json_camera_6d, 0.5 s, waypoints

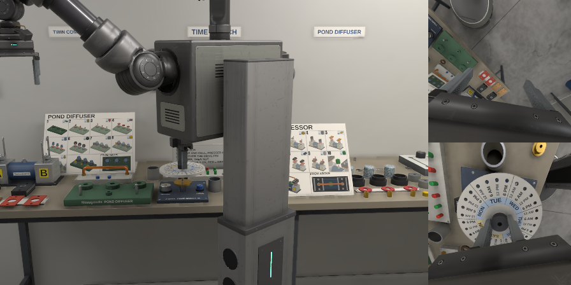R -125 87 1637, 1 97 23, 44 21 -88, 33. L -584 -179 1220, 0 97 23, -76 15 -63, 110. Base. Camera 587, 0 -97 -23
{"right": {"position": [-0.125, 0.087, 1.637], "rotation": [0.899, -0.108, 0.424, 0.438, 0.207, -0.875], "gripper": 0.033}, "left": {"position": [-0.584, -0.179, 1.220], "rotation": [0.644, 0.176, -0.744, -0.765, 0.151, -0.626], "gripper": 0.110}, "base": [0.000, 0.000, 0.000]}

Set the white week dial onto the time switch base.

{"right": {"position": [-0.125, 0.103, 1.641], "rotation": [0.899, -0.107, 0.425, 0.438, 0.207, -0.875], "gripper": 0.000}, "left": {"position": [-0.584, -0.179, 1.221], "rotation": [0.644, 0.176, -0.745, -0.765, 0.150, -0.626], "gripper": 0.110}, "base": [0.000, 0.000, 0.000]}
